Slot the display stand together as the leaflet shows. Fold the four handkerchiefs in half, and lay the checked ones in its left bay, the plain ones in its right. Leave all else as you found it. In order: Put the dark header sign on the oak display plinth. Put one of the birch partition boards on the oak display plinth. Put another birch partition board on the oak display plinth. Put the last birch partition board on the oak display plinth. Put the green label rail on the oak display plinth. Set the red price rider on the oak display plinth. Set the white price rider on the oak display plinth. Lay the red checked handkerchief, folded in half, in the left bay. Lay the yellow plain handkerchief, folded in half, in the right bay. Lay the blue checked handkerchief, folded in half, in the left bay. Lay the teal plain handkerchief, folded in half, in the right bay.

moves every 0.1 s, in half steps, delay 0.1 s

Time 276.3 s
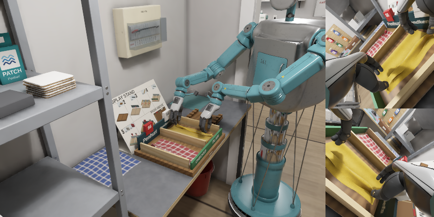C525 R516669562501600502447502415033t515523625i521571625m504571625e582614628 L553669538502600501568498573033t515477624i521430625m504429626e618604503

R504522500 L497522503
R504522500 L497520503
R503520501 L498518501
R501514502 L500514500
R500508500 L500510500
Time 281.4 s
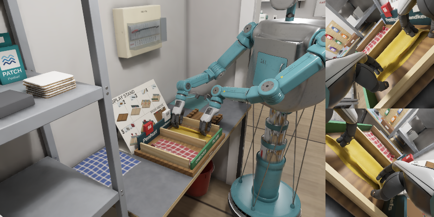C525 R518673564502600503448503415034t515523625i521571625m504571625e583615629 L554673540502600503566497575034t515478624i521429625m504429625e619606506

hold
hold
Rt500506500i500495500m500496500 L499502498498498501500t500495500i500505500m500504500
R499502498498500501500 L497504499498496501500
R496506495496500501500i500495500m500496500 L497506497498494501500i500505500m500504500
R495508493497502503500t500501500i500499500 L494506496497492503500t500501500i500501500m499500500
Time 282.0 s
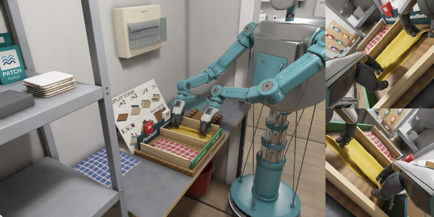C525 R518673564502600502448503415025t515528625i521567625m504568625e583615628 L553674540502600502565497576026t515474624i521433625m504432625e619606508

R494506489497502503500t500504499i500497499 L493506492497492503500t500496499i500503499m500501500
R494506489t500501500i500499500m500498500 L492506490t500499500i500501500m500502500
R492504490t500502499i500498500m500499500 L492504490498498501500i500501500m500501500
R492504490t500505499i500497500m500499500 L491502488t500496499i500503499m500501499
R494504489t500501500i500499500 L492502490t500499500i500501500m500501500
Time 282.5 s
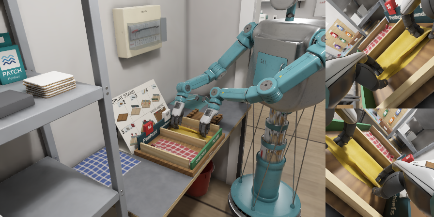C525 R516675561500600500447500415020t515530624i521564625m504566625e583615625 L551675537500600500561500579022t515472624i521436625m504434625e618605510

R495502491t500498500i500501500m500499500 L495502491t500499500i500501500
R496502495t500497501 L496502495t500496499i500502499m500501500
R497500497 L497500497t500500501i500499500m500501500
R499500498 L499500498t500499500i500501500
Lt500497499i500502500m500501500
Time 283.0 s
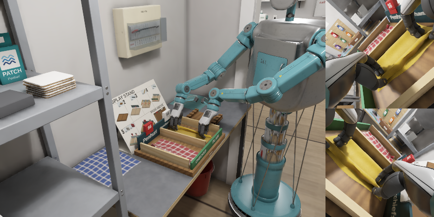C525 R515676559500600500447500415020t515530624i521564625m504565625e582614623 L550675536500600499561500579018t515469624i521437625m504436625e618605509

Lt500501500i500499500m500500501
Li500498501
Li500497501
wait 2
R500502500 L500502500
hold
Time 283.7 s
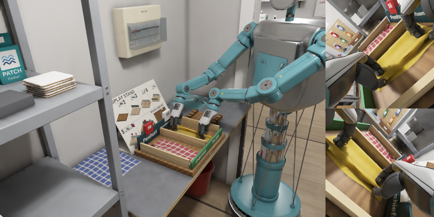C525 R515676559500600500447500415020t515530625i521564625m504565625e582614623 L550676536500600500561500579019t515470624i521436625m504436626e618605509

L498504501
R500502500 L498504501
L500504500
R500504500 L502504499
hold
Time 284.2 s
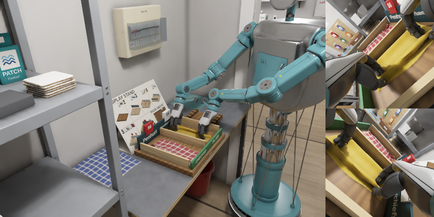C525 R515676559500600500447500415020t515530625i521564625m504565625e582614623 L550676536500600499561501579019t515470624i521436625m504436626e618605510

Lm500500499
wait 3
R499500498t500494500i500506500m500505500 Lt500506501i501493500m500494501
R499502498t500489500i500511500m500511500 L499504498t500512500i501486499m500488500
R497504497t500488500i500512500m500511500 L499504496t500513500i501483499m500488500
R496504495t500491500 L498504494t500513500i500486499m500491500
